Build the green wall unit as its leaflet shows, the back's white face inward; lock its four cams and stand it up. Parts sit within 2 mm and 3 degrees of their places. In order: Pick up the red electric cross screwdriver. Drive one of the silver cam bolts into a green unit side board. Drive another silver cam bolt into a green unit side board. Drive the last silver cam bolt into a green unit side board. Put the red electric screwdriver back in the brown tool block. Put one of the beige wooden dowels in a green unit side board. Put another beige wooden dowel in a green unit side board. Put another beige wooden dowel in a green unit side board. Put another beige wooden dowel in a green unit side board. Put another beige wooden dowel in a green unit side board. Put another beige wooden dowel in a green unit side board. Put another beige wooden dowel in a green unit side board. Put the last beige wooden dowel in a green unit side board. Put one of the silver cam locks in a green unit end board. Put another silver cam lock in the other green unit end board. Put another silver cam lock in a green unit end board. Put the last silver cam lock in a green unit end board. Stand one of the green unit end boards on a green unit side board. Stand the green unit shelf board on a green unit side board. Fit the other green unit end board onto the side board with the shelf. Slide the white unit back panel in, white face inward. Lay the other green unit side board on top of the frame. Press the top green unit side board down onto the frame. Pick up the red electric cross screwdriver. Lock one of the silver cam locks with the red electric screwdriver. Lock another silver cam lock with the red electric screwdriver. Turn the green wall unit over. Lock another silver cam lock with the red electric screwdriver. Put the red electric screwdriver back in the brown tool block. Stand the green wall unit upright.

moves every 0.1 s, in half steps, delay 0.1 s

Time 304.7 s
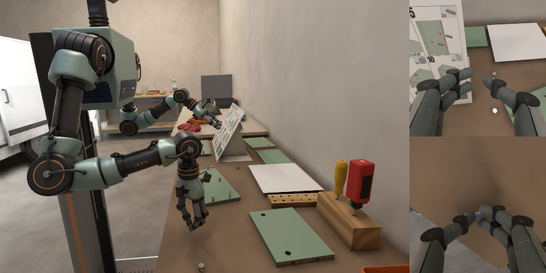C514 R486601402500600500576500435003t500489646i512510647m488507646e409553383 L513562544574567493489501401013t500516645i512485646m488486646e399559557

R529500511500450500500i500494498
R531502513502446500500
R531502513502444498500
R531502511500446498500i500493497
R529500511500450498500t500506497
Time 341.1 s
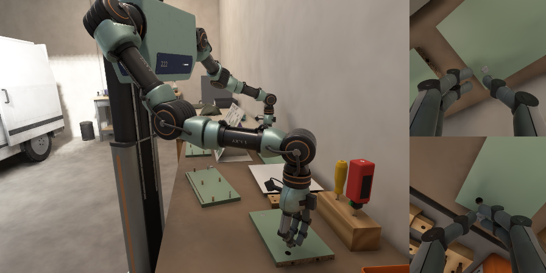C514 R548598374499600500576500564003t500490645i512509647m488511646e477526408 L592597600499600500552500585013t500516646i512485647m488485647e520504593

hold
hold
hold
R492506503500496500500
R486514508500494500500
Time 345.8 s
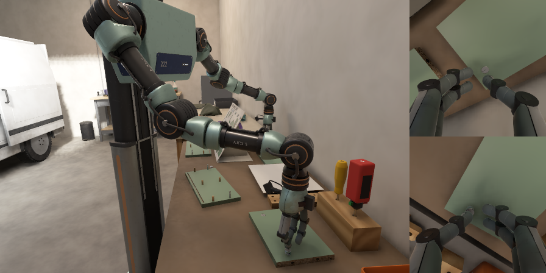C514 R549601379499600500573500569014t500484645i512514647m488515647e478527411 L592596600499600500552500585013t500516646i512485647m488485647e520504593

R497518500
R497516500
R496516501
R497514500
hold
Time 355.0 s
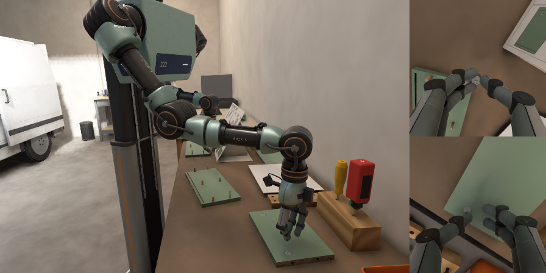C514 R549597383499600501572500569014t500484645i512515647m488515647e477527415 L503589534500600501589500546003t500512646i512492647m488491647e439512576

B471550501
B471549501
B473545501
B478537501
B485525501
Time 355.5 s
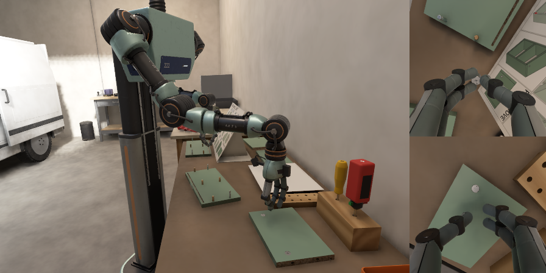C514 R547596415499600500572501569014t500484645i512515647m488515647e476527444 L501590566500600499589501546003t500512646i512492647m488491647e436512604

B493512501
hold
hold
hold
hold
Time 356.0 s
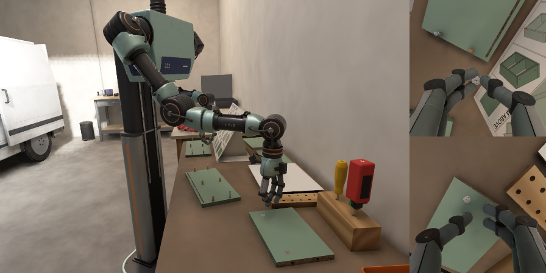C514 R547597419499600500572500569014t500484645i512515647m488515647e475527452 L501590570500600500589500546003t500512646i512492647m488491647e435512612

hold
hold
hold
hold
hold
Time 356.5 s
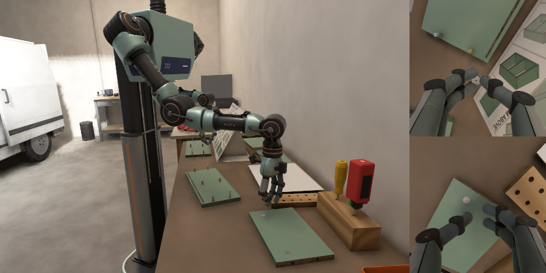C514 R547596420499600500572500569014t500484645i512515647m488515647e475527452 L501590570500600500589500546003t500512646i512492647m488491647e436512612

hold
L512486499500492507500
L529472499501484514500
L549456497502476520500
L559442497504468526500
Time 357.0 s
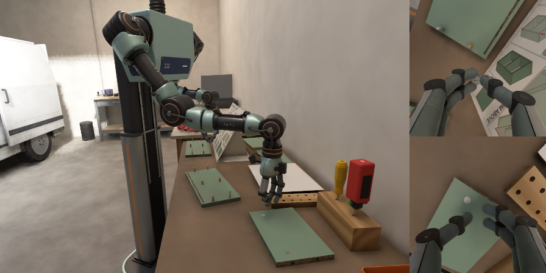C514 R547596420500600500572500569014t500484645i512515647m488515647e475527452 L504586570493600500585506553003t500512646i512492647m488491647e443515616

L565426495505462528500
L566416497507460527500
L562410497509460523500
L556408496510460517500
L554408496511460515500
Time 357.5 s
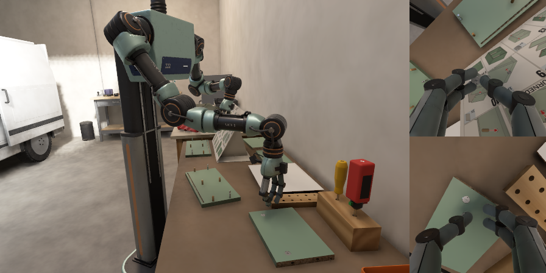C514 R547596420499600500572500569014t500484645i512515647m488515647e475527452 L521565568471596500559517579003t500512646i512492647m488491647e488517632

L554408500511458512500
L558410502513456511500
L561418506511456509500
L563430512510456507500
L563448519512456506500
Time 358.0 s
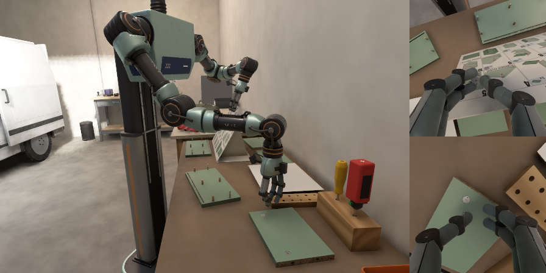C514 R547596420499600500572500569014t500484645i512515647m488515647e475527452 L537542569463593498523511597003t500512646i512492647m488491647e516498637

L570470529515452504500
L574494538516452501500
L575516549516452501500
L570534560518452502500
L561548567518454502500
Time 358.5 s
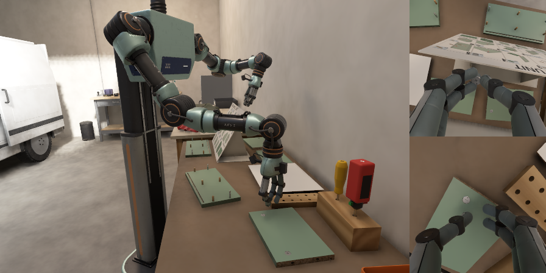C514 R547596420499600500572500569014t500484645i512515647m488515647e475527452 L557540578462592494479498598003t500512646i512492647m488491647e523490638

L553556570519458499500
L545560573518460497500
L540560572516462496500
L534560574515464494500
L530562577514462492500
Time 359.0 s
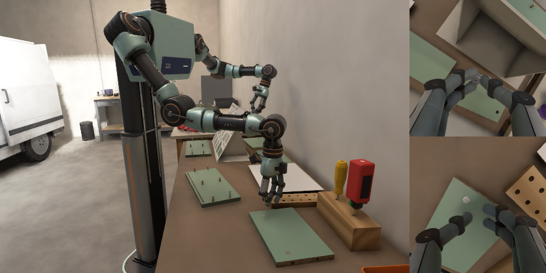C514 R547596420499600500572500569014t500484645i512515647m488515647e475527452 L572555597465593493444484581003t500512646i512492647m488491647e522493637

L529562578513462491500
L526560577515464489500
L523560580513464488500
L521558581512464486500
L520560582511464485500
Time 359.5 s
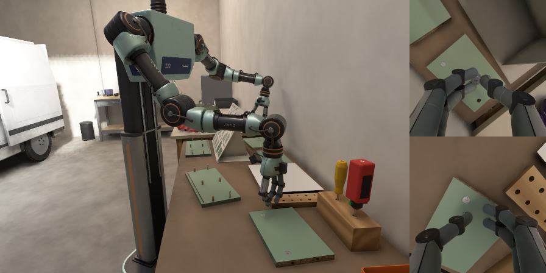C514 R547596420499600500572500569014t500484645i512515647m488515647e475527452 L580572618475597494418482555003t500512646i512492647m488491647e519495638

L517560582510464483500
L516560580510464480500
L515558583510464480500
L513554577510464480500
L512550568509468481500
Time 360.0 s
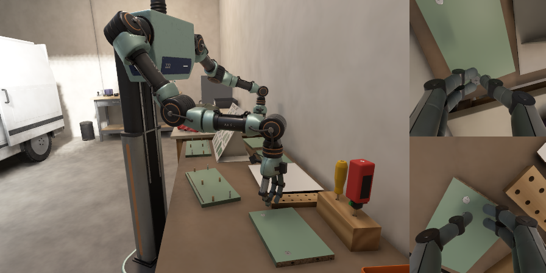C514 R547596420499600500572500569014t500484645i512515647m488515647e475527452 L586589641491600496403493523003t500512646i512492647m488491647e517499637

L508544546508478487500
L504538522504490492500
L501522504502496496500
hold
hold
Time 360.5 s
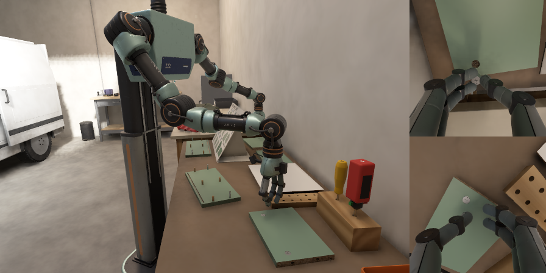C514 R547596420499600500572500569014t500484645i512515647m488515647e475527452 L588599649500600499400500509003t500512646i512492647m488491647e518505632

L497496500
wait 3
Lm500508497
L496496498
L495494496
hold
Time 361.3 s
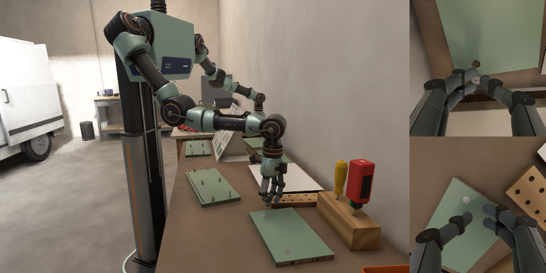C514 R547596420499600500572500569014t500484645i512515647m488515647e475527452 L588599649500600500400500509003t500512646i512492647m488491647e518505632

hold
hold
L499504491500502500500
L499512486500504500500
L500516483500506500500
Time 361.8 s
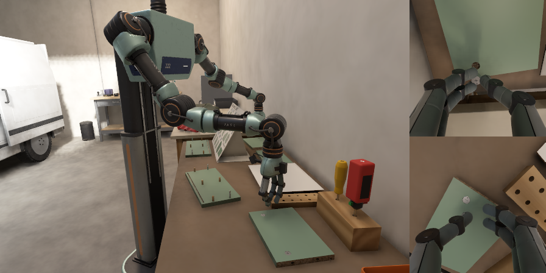C514 R547596420499600500572500569014t500484645i512515647m488515647e475527452 L588600648500600500401500510003t500512646i512492647m488491647e518505632

L498514484
L497512490
L496510495502502499500
L496506498
L497500500500500500500
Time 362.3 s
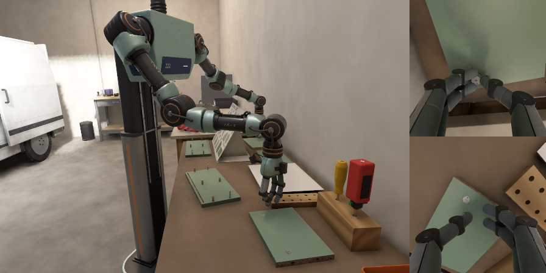C514 R547596420499600500572500569014t500484645i512515647m488515647e475527452 L588604645500600500401500513003t500512646i512492647m488491647e519509629

hold
hold
hold
L497500500
L497504500
hold
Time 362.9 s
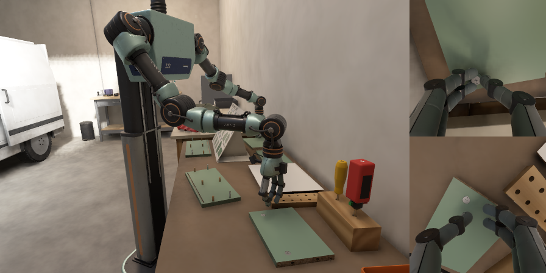C514 R547596420499600500572500569014t500484645i512515647m488515647e475527452 L588604645500600500401500513003t500512646i512492647m488491647e519509628

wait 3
L497498500
hold
hold
Lt500497498i500502499m500504498
Lt500499500i500501500m500501500
Lt500502500i500498500m500498500
Lt500503500i500497500m500497500
Lt500504500i500496500m500496500
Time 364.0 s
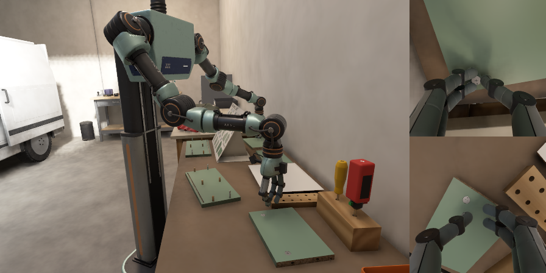C514 R547596420499600500572500569014t500484645i512515647m488515647e475527452 L588605646500600500401500513005t500513646i512491647m488491647e519510627

Lt500504500i500496500m500496500
Lm500496500
Lt500503500m500496500
hold
Lt500502500m500499500
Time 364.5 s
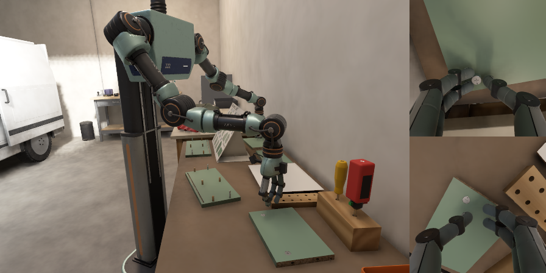C514 R547596420499600500572500569014t500484645i512515647m488515647e475527452 L588605646500600500401500513013t500517646i512487647m488486647e519510627

hold
Lm500501500
hold
L497494500
L497486500
L497478500t500498500i500499500m500499500
L497478500
L497484500
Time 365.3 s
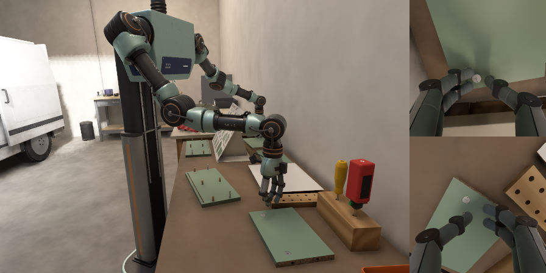C514 R547596420499600500572500569014t500484645i512515647m488515647e475527452 L588603646500600500401500513015t500518645i512486647m488486647e518508629

hold
L502496499t500499500
L510496497
L518496497
L519496496
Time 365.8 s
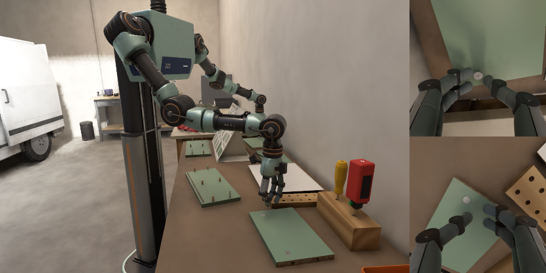C514 R547596420499600500572500569014t500484645i512515647m488515647e475527452 L589601645500600500401500513014t500516645i512486647m488485647e519508629

L512502496
L503508498
L497514500
L494516499
L496514498
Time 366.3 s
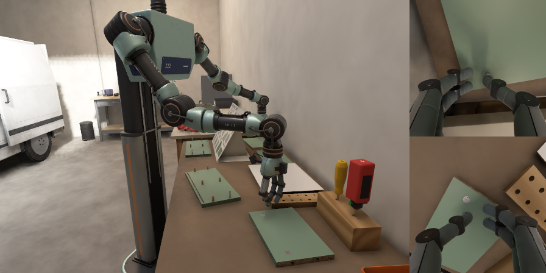C514 R547596420499600500572500569014t500484645i512515647m488515647e475527452 L592603645500600500401500513013t500515645i512486647m488485647e523510624

L498514497
L499510498
L496510498
Li500498501
Lt500501501m500499501
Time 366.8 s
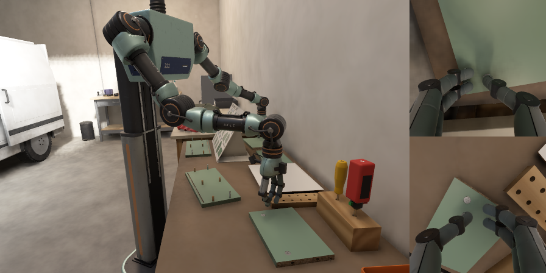C514 R547596420500600500572500569014t500484645i512515647m488515647e475527452 L592605645500600500401500513012t500515645i512487646m488486646e525511622

hold
Rt500497500i500503500m500503500 L497498500
L497478500i500497501
L497460500m500499501
L496450501i500499500
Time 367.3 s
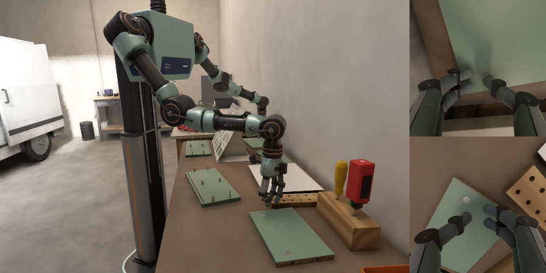C514 R547596420499600500572500569018t500482645i512517647m488517647e475527452 L592604645500600500401500513014t500516646i512485647m488485647e524510624

L494460499t500499500i500501500m500500499
L496478498m500501499
hold
hold
hold
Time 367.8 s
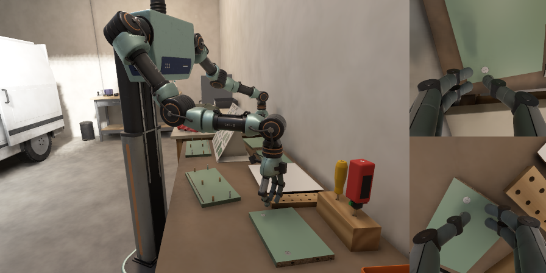C514 R547596420499600500572500569020t500481645i512518647m488518647e475527452 L592596645500600500401500513013t500516646i512485647m488486646e520506630

hold
hold
R496498501 L496496501
hold
hold
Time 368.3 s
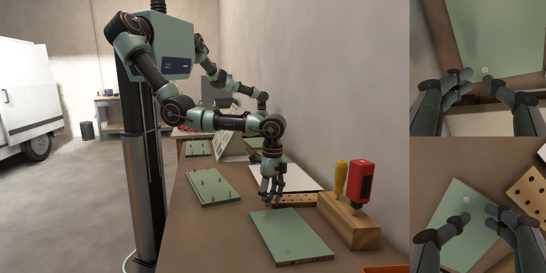C514 R547596420499600500572500569020t500481645i512518647m488518647e475527452 L592596645500600500401500513013t500515646i512485647m488486646e520506630

R497498500
hold
L496496498
R497490500e502488499 L496488498e502492496
R497474500e502474499 L497472500e502476496
R497456500e502460499 L497456500e502462499
R497446500e502456499 L496446498e500454503
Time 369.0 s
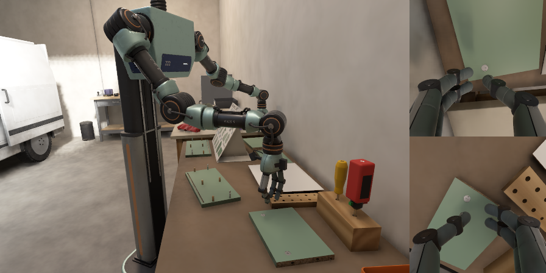C514 R547592420499600500572500569020t500481645i512518647m488518647e475525452 L592593645500600500401500513013t500515646i512485647m488486646e520504630

R497446500e502454499 L497444500e500452503
R497450500e502456499 L497448500e501456502
R497458500e502456499 L497454500e503460498
R497460500e503456498 L496458498e502462496
R497466500e503454498 L497464500e505466489
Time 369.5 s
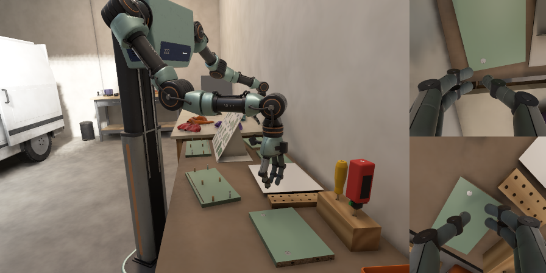C514 R547580420499600500572500569020t500481645i512518647m488518647e474514452 L592580645500600500401500513013t500515646i512485647m488486646e520491631

R496480498e503466498 L497480500e506480488
hold
R499498498
hold
hold
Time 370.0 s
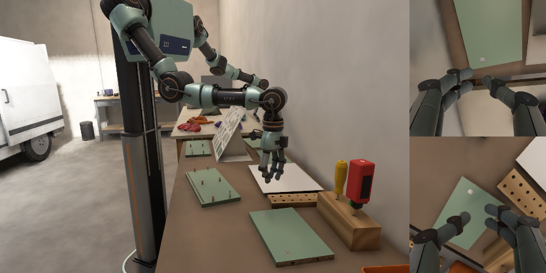C514 R547576420499600500572500569020t500481645i512518647m488518647e475507452 L592577645500600500401500513013t500515646i512485647m488486646e521486629

L488510479500494500500t500501499i500499499m500499500
L478526459500488500500t500510499i500491499m500491500
L470542441500482500500t500518500i500482500m500482500
L467548430500476500500t500525500i500475500m500475500
L465552427500476500500t500527500i500472500m500472500
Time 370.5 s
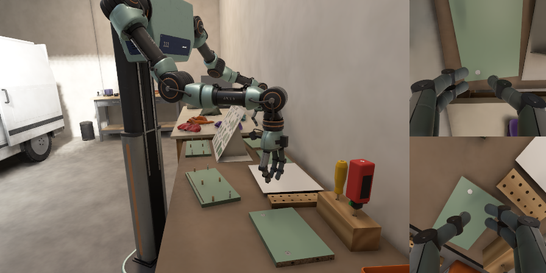C514 R547576420499600500572500569020t500481645i512518647m488518647e475507452 L588584636499600500400499502035t500527646i512475646m488475647e517490629

L468550432500478500500t500528500i500471500m500471500
R497498500 L478546452500484500500t500528500i500472500m500472500
L487538475t500529499i500476500m500475500
L493522490t500519499i500485500m500485500
Lt500511499i500488499m500488499
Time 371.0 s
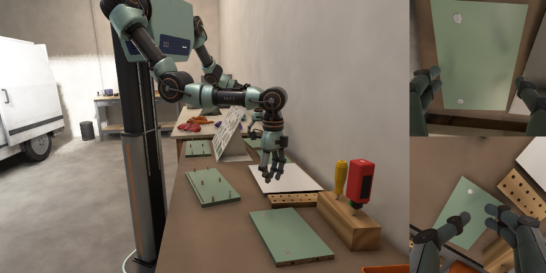C514 R547576420499600500572500569020t500481645i512518647m488518647e475507452 L582597623499600500401499488118t500569646i512435647m488434647e512499622

Lt500504500
Lt500501500
Li500499500
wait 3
L498496501
hold
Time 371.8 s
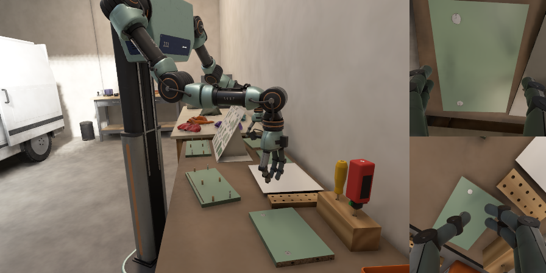C514 R547576420499600500572500569020t500481645i512518647m488518647e475507452 L582597623499600500401499489126t500575645i512426646m488426646e512499621

L500498500
hold
hold
hold
Lt500502499i500498499m500499499
Lt500509495i500491496m500491496
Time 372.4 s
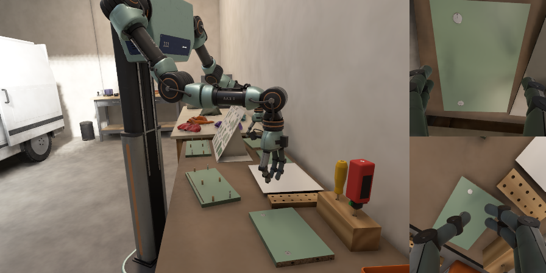C514 R547576420499600500572500569020t500481645i512518647m488518647e475507452 L582597623499600500401499489126t500575645i512426646m488426646e513500621

Lt500518488i500481489m500481489
Lt500523483i500475485m500475485
Lt500519484i500479485m500479485
Li500487490m500487490
L497496500
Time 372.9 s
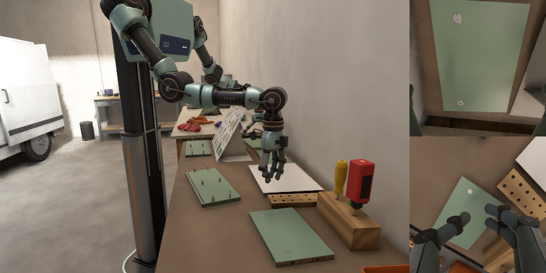C514 R547576420499600500572500569020t500481645i512518647m488518647e475507452 L582597623499600500401499489126t500599629i512401632m488401632e513500621

Lt500502498
hold
L497504500502498499500t500492508i500510506m500510506
L497516500t500489510i500513508m500513508
L499522498t500488510i500513508m500513508
L499520498499498498500t500497502i500502501m500502501
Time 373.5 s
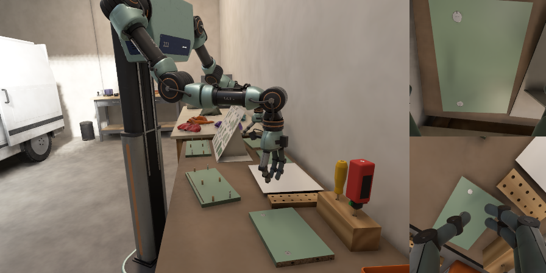C514 R547576420499600500572500569020t500481645i512518647m488518647e475507452 L582599624500600500401500488126t500596631i512406634m488405633e513500620

L499520498t500487507i500510505m500510505
L496524498500500497500t500497501i500502501m500502501
L497526500t500486507i500512506m500512506
L497530500t500477509i500518508m500518508
L499528498t500472510i500523509m500523509
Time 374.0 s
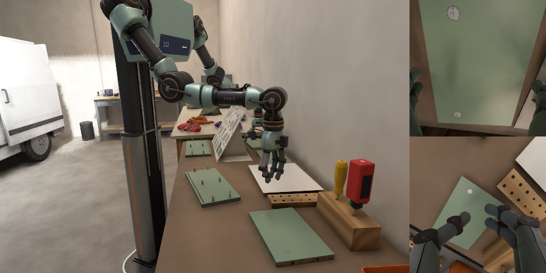C514 R547576420499600500572500569020t500481645i512518647m488518647e475507452 L582606624501600500401501487126t500584639i512415639m488415639e516503615

L499526498t500507497i500495498m500495498
L496530498500500497500t500504498i500495498m500494498
hold
Lt500499501i500503502m500503502
Lt500495503i500503502m500503502
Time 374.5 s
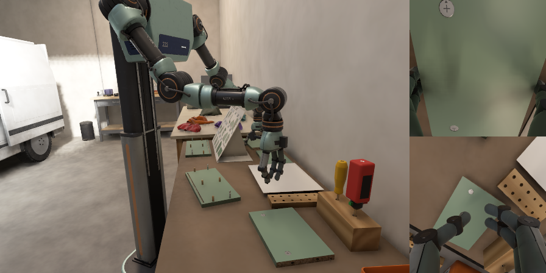C514 R547576420499600500572500569020t500481645i512518647m488518647e475507452 L582611623502600500401502487126t500586638i512417640m488416640e520504609

Lt500493504i500503502m500504502
Lt500492505i500504502m500504502
Lt500492504i500505502m500505502
Li500506503m500505503
Lt500490505i500507503m500506503
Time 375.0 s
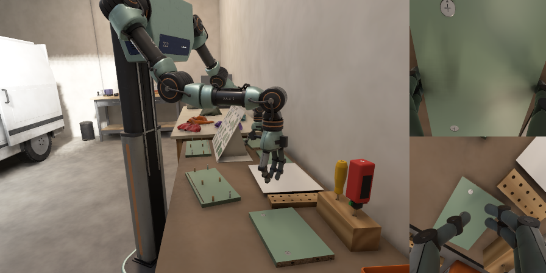C514 R547576420499600500572500569020t500481645i512518647m488518647e475507452 L582611623501600500401501487126t500585639i512418641m488418641e520504609

L496500501t500489505m500507503
L496494501501500502500t500488506i500507503
L498490501t500488506i500508504m500508503
L498484501500500500500t500488506i500509504m500509504
L497482500t500487506i500511505m500511505
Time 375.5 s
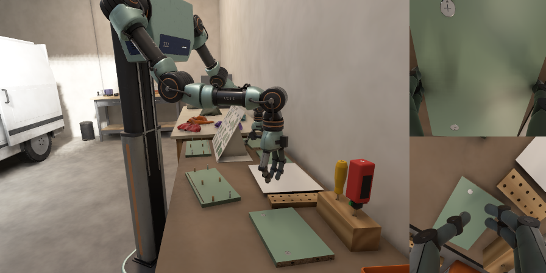C514 R547576420499600500572500569020t500481645i512518647m488518647e475507452 L582611623500600500401500487126t500583640i512419642m488418642e520504610

Lt500486506i500513505m500512505
Lt500484507i500514506m500513506
hold
Lt500483507i500515506m500515506
Lt500481507
